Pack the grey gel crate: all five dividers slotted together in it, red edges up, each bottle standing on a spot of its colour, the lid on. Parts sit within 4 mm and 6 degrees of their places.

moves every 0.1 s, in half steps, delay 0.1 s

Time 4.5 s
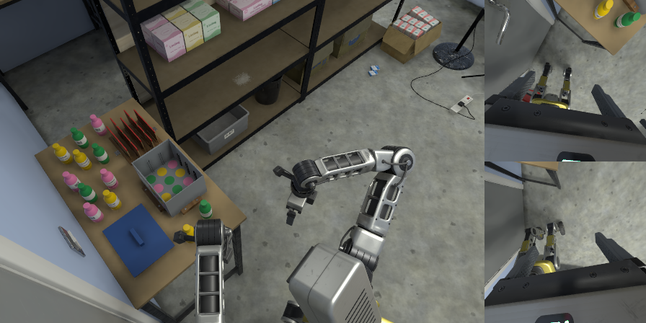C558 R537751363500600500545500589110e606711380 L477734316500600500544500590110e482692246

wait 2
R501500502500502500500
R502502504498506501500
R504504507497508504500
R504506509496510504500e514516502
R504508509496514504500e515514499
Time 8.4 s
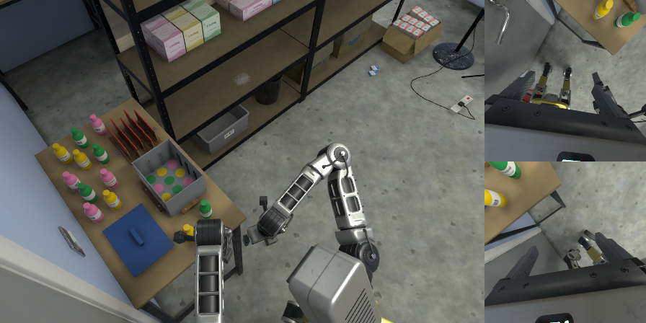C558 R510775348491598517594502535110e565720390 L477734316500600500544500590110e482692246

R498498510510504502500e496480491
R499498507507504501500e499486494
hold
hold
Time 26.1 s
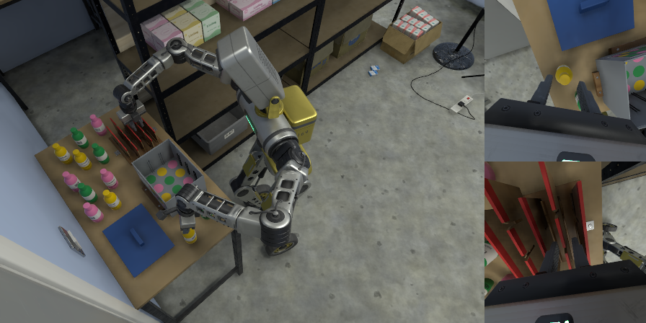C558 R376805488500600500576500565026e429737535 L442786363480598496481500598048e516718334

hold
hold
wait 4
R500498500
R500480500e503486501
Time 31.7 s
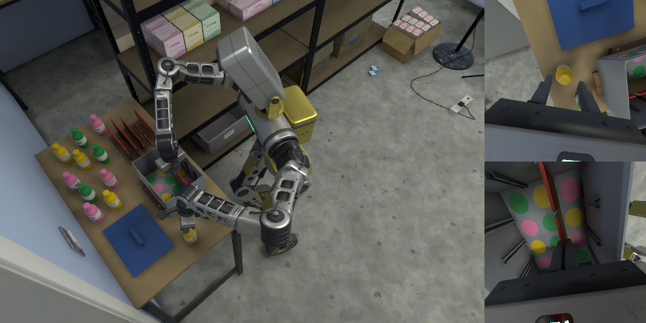C558 R425805428500600500576500565019e424728496 L442786363480598496481500598048e516718334

hold
R498496501
R498478501
R500456500
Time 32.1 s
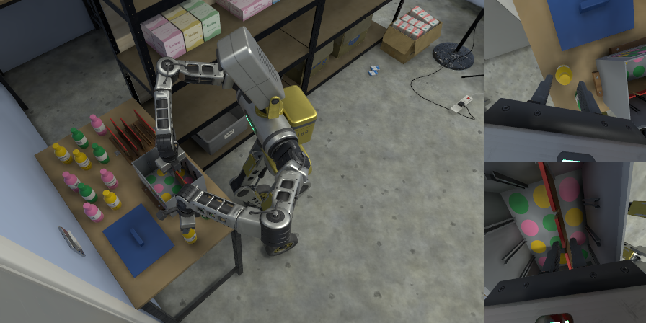C558 R424803428500600500576500565020e424727497 L442786363480598496481500598048e516718334

R500432500
R496414502
R492406506
R485410514e514458520
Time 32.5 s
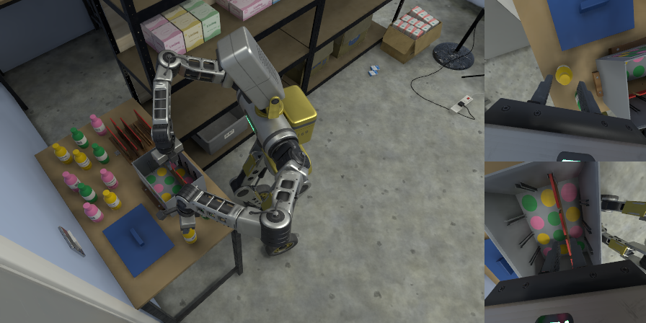C558 R424786428499600500576501565020e426720500 L442786363480598496481500598048e516718334

R461436533
R435466550
R423490561
R422500563500500500503
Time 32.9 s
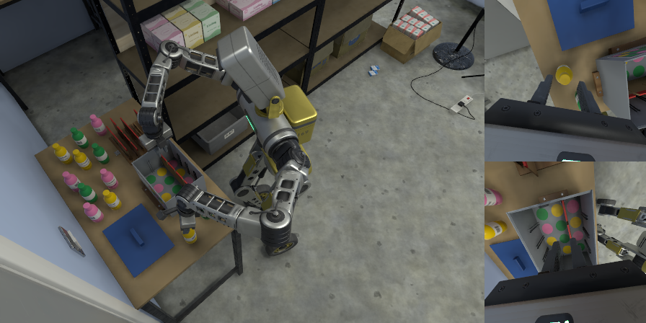C558 R411776438500600500576500565020e427718508 L442786363480598496481500598048e516718334

R422504563
R421506562
R421512562
R423518561502500499503e501512520
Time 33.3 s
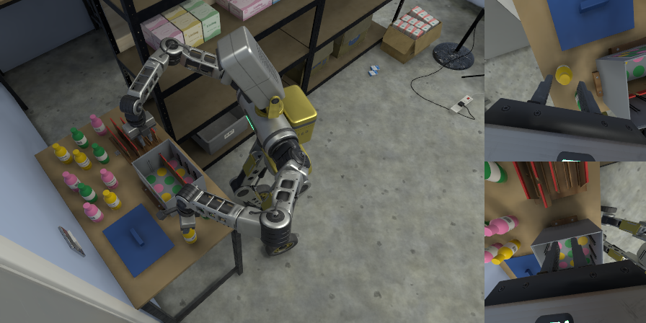C558 R394778452500600499576500565023e427722517 L442786363480598496481500598048e516718334

R423522561
R425522560
R425526560
R425526560
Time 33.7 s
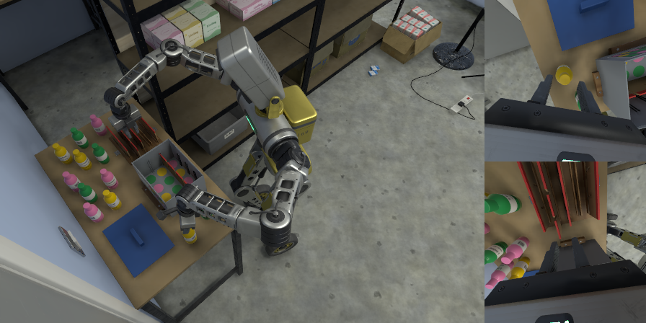C558 R375784467501600500576499565026e426726518 L442786363480598496481500598048e516718334

R427530556
R435534550
R455538536
R476534519
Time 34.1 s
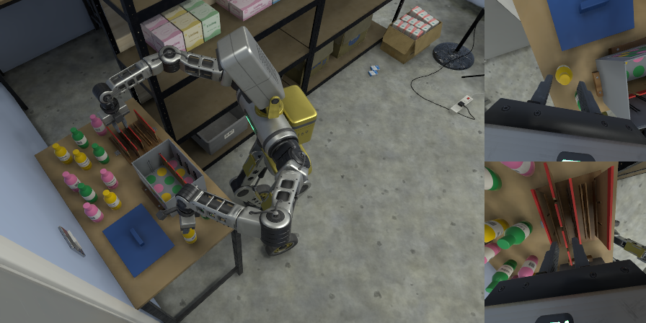C558 R363791476501600500576499565026e424733515 L442786363480598496481500598048e516718334

R490520507
hold
hold
hold
hold
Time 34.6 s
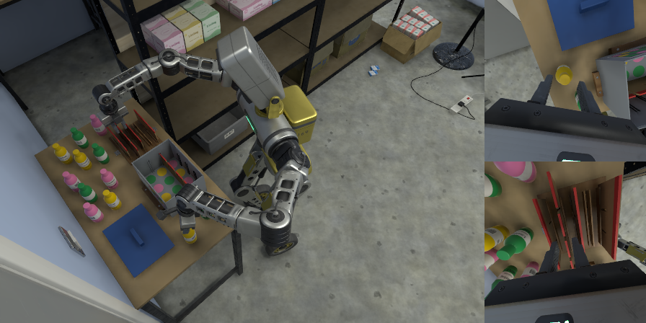C558 R363793477500600500576500565026e423734515 L442786363480598496481500598048e516718334

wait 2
R499514498
R499528498498500501500
R500540500
R501544502
